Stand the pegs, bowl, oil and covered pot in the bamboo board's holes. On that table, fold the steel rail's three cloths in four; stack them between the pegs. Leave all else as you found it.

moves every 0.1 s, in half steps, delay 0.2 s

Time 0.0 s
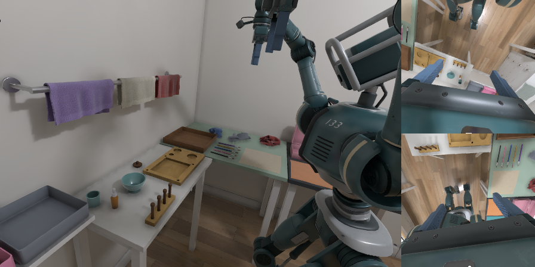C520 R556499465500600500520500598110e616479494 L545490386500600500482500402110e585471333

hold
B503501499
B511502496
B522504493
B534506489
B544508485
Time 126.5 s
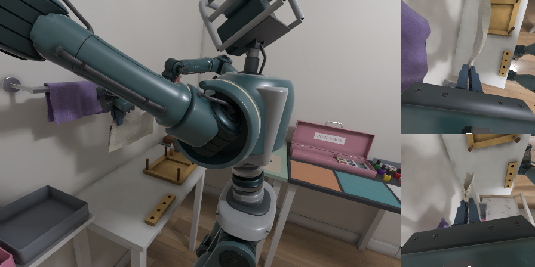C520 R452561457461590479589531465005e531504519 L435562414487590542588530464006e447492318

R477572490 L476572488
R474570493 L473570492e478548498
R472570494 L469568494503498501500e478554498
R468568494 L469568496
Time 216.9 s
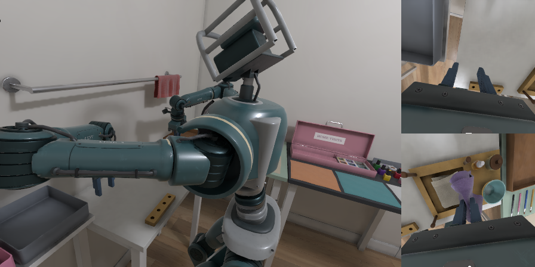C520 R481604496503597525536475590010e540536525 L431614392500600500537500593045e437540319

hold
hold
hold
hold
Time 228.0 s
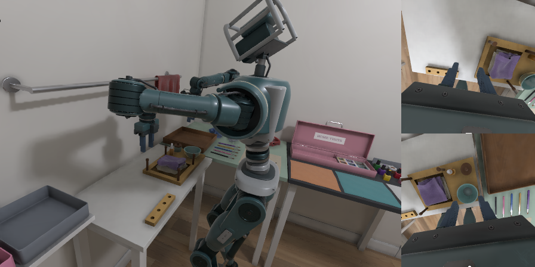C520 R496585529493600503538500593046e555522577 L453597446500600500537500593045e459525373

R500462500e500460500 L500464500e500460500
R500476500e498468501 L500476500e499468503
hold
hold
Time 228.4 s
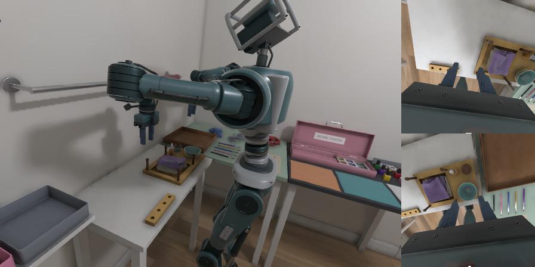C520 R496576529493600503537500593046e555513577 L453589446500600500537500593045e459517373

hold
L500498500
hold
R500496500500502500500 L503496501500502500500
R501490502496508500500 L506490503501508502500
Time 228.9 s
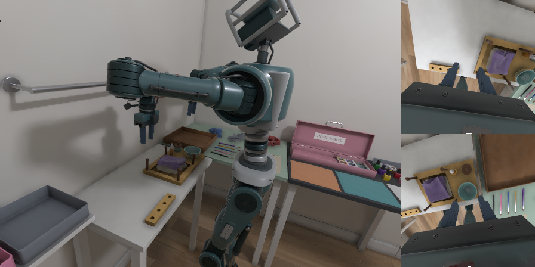C520 R496576529493600503537500593046e555511577 L453589446500600500537500593045e459515374

R501480506493514499500 L511480508502516504500
R501470511491522500500 L516470514505524504500
R501464511489526501500 L519464519505530504500
R499462512487528500500 L522460520505532504500
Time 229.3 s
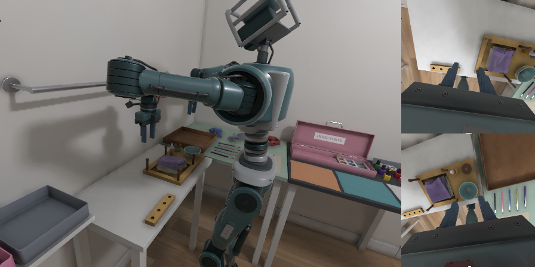C520 R496574529494600500542502591046e556510578 L454587447499600501543500590045e459514374

R500462513487528500500 L520460521505532504500
R500462513487528500500 L519460524505530504500
R499462512487528500500 L520462525505530504500
R500464513487528500500 L518460526505532504500
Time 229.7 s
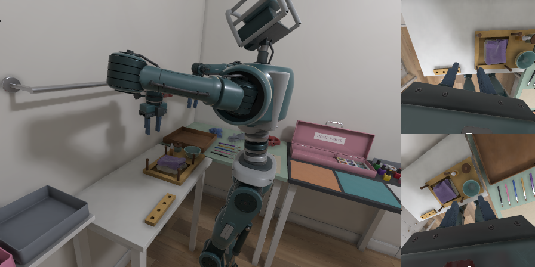C520 R496566532492599493559510580046e562510579 L458579451497600505562498579045e459511374

R500464513488528499500 L518460526505532504500
R499464514488528499500 L518460529505530504500
R498464513487526500500 L517460532505530504500
R499464514487528500500 L517460532505530504500e500476522
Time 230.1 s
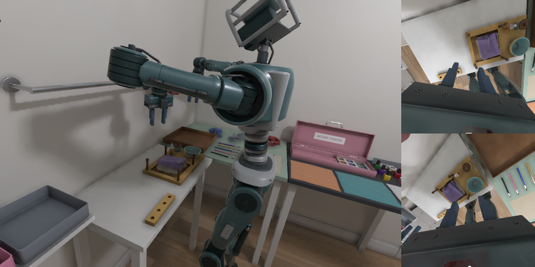C520 R496558534490598486574517565046e567509580 L462570457495599509578498562045e459507377

R499464514487528500500 L515458533505532504500
R499464514488528499500 L515458533505532504500
R497466515488528499500 L516458535506530506500
R497466515487528500500e520490499 L515458537509530504500
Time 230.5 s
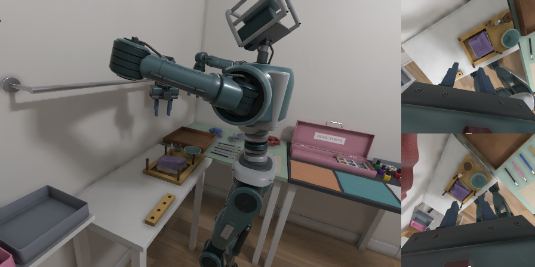C520 R496551537486597479586523546046e571509580 L466562463495599514590499543045e459503381

R498466517487528500500e520490499 L515458542511530503500
R499466516489528497500e513496500 L514458544511530503500
R499468516491528496500 L514456547511528503500
R499468519492528493500 L515456549513528502500
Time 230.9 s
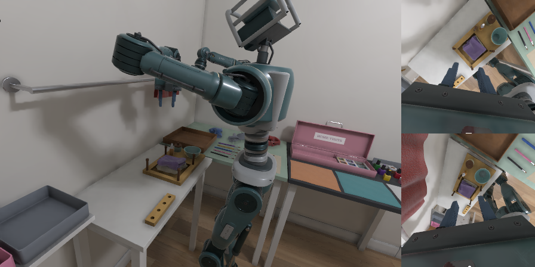C520 R495543541481594473593526525046e575508580 L469553471496598521598500522045e459500386

R500468518494528492500 L515454551514530504500
R501470520494528492500 L515456553514530504500
R501472520494528492500 L513456554513528502500
R501472520494528489500 L510456553513528502500
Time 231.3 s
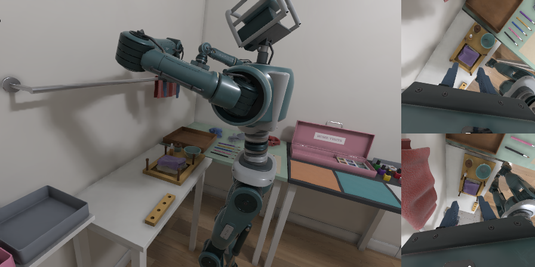C520 R495537545480594471597522504046e576507580 L472543482498596530600501501045e459498392

R499470519495528491500 L507454553513530502500
R497468520494528492500 L506454551513530502500
R495468521494528492500 L506456551511528503500
R493468522494526492500 L502454551511524503500
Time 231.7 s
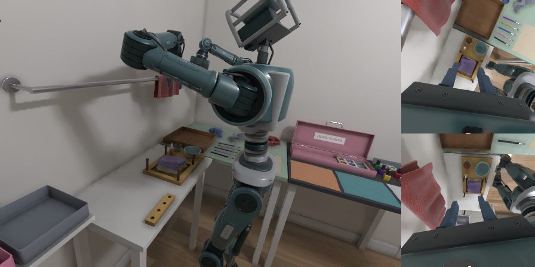C520 R495530549480594472597516483046e575505579 L474534493504592538598504480045e459498400

R483462523495522491500 L491452552507516501500
R464454530496512493500e458466488 L473448555504508498500
R444454536499504494500e441458482 L457450559501502497500
R434464537500500496500 L445460558498500496500
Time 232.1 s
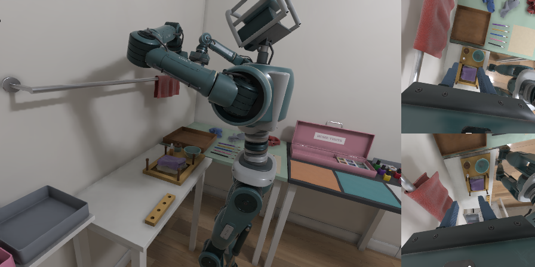C520 R493523553480594471593509464046e573502579 L474524504510590543593508463045e460496409

R432478534498500496500 L442476553498500496500
R437492531498500496500 L443490546500500496500
R442504526498500496500 L445502538500498496500
R445512524498500496500 L445512533497498495500
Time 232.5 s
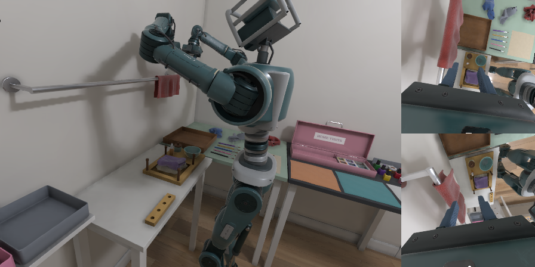C520 R481515561483594470593504462046e559495574 L464516516513590542592505462045e465493423

R450518522500500496500 L449518527
R462520518 L459522521498498496500
R473518510499500498500 L473518512
R488510504 L487510505
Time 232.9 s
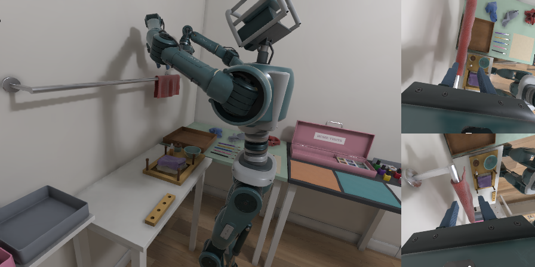C520 R469517566487594468593501463046e545494569 L453517523516590541592501462045e470495436

hold
hold
R500498500
hold
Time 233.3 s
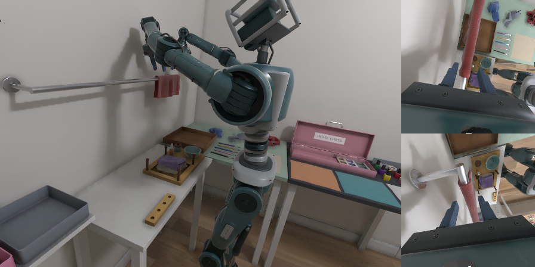C520 R466520568488594468593500463046e541495567 L449520525517590540593500463045e472496440

hold
R500506500 L500504500
R500512500 L499512503
R500522500 L499524503
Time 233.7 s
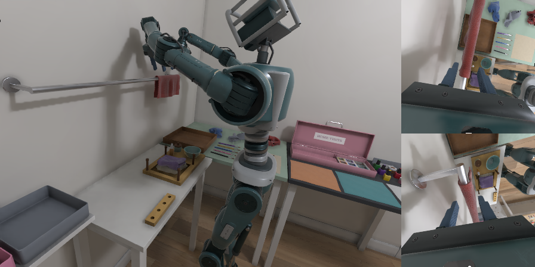C520 R466520568487594468593500463046e541494567 L449520525516590541593500463045e472496439

R498530501 L498532501
R498536501 L497534499
R500536500 L496534502
R500528500 L498530501
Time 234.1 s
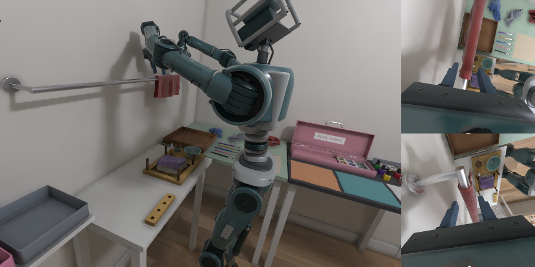C520 R466525568487594468593500463046e542496569 L449525525516590541593500463045e471498438

R500522500 L499522503
R500512500 L500512500
L500504500
hold
